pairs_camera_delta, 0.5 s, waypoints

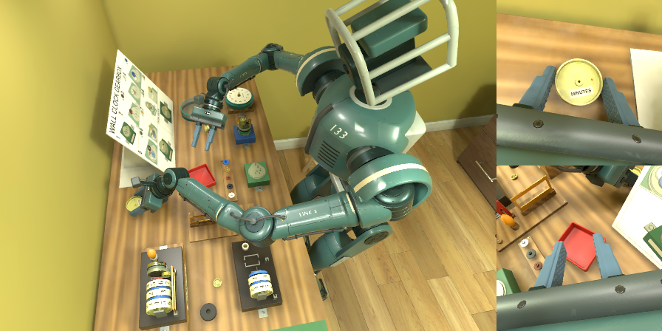R -158 -67 1056, -28 96 -3, -95 -27 19, 36. L -365 124 1030, -75 42 52, -2 -79 61, 60. Base. Camera 912, 2 -62 -79

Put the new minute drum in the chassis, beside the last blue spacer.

R: position x=+0 y=+0 z=+0 rotation rx=-0.2 ry=+0.4 rz=+0.2 | L: position x=+1 y=-5 z=-8 grip=-8 | base forward=+0 left=+0 turn_left=+0.0
